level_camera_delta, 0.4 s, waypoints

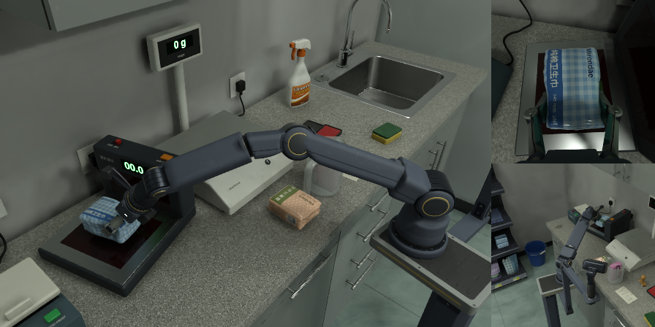R -314 711 724, -57 77 29, 45 0 89, 70. Camera 1716, 0 59 80, 100 0 0

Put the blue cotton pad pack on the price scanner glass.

R489522508500498501526
